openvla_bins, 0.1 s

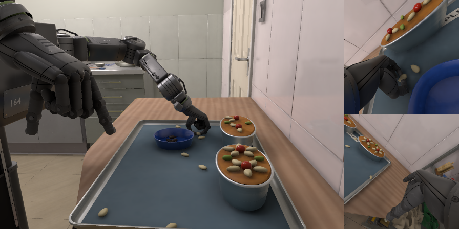R -126 16 340, 3 96 28, 100 -1 -7, 61, tips 12 -11 103, 13 89 104, 5 36 62, -8 33 55, -18 33 50. L 94 74 973, 2 96 28, -97 9 -23, 5, tips 14 -26 91, 15 -50 92, 5 -37 62, -8 -34 55, -18 -33 50. Base. Camera 1273, -2 -96 -28

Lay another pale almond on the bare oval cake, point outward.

128 128 128 128 128 128 192 128 128 128 128 128 128 128 128 128 128 128 128 128 128 128 128 123 127 128 128 128 6 128 127 128 128 129 127 128 128 127 128 128 127 128 128 127 128 128 128
